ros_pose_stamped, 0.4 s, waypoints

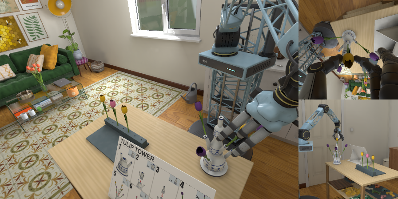R 551 501 362, -8 -39 -92, 99 3 -10, 29, tips 0 -27 175, 30 94 176, 0 25 178, -30 95 177. Base. Camera 998 709 776, -37 -76 -54, -86 50 -11
pose: {position: {x: 0.5514, y: 0.5013, z: 0.3617}, orientation: {x: 0.675, y: 0.710, z: -0.172, w: 0.108}}
gripper: {position: 0.0286}
thumb: {thumb_x: 0.0000, thumb_y: -0.0269, thumb_z: 0.1750}
index: {index_x: 0.0303, index_y: 0.0945, index_z: 0.1761}
middle: {middle_x: 0.0000, middle_y: 0.0250, middle_z: 0.1776}
ring: {ring_x: -0.0303, ring_y: 0.0950, ring_z: 0.1766}
base: {forward: 0.0000, left: 0.0000, turn_left: 0.000}

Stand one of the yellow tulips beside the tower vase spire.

pose: {position: {x: 0.5515, y: 0.5010, z: 0.3599}, orientation: {x: 0.675, y: 0.710, z: -0.170, w: 0.107}}
gripper: {position: 0.0322}
thumb: {thumb_x: 0.0000, thumb_y: -0.0290, thumb_z: 0.1751}
index: {index_x: 0.0303, index_y: 0.0952, index_z: 0.1761}
middle: {middle_x: 0.0000, middle_y: 0.0270, middle_z: 0.1777}
ring: {ring_x: -0.0303, ring_y: 0.0949, ring_z: 0.1766}
base: {forward: -0.0004, left: 0.0000, turn_left: 0.000}
